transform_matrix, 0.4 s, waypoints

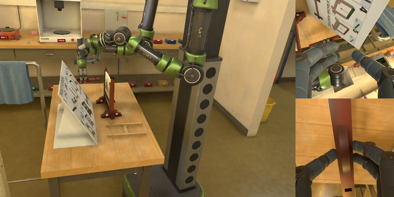R 449 -397 91, 1 4 -100, -5 100 4, 19, tips 0 -19 144, 12 18 146, -12 18 147. L 479 -82 335, 29 -61 -74, 90 -8 42, 22, tips 0 20 145, 12 -19 146, -12 -19 146. Base. Camera 704 1096 721, -39 -81 -45, -91 40 8
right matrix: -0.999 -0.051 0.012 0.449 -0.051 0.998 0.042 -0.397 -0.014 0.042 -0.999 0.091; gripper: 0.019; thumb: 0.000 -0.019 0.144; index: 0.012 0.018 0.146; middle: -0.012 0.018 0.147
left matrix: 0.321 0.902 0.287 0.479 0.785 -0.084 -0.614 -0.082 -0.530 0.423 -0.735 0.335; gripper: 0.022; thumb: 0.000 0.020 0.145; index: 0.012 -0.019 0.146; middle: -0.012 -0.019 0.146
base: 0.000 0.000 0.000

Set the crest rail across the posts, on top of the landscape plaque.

right matrix: -0.827 -0.562 0.012 0.401 -0.560 0.826 0.062 -0.346 -0.044 0.044 -0.998 0.189; gripper: 0.005; thumb: 0.000 0.008 0.131; index: 0.012 -0.003 0.137; middle: -0.012 -0.005 0.136
left matrix: 0.321 0.902 0.287 0.479 0.785 -0.084 -0.614 -0.082 -0.530 0.423 -0.735 0.334; thumb: 0.000 0.021 0.144; index: 0.012 -0.018 0.146
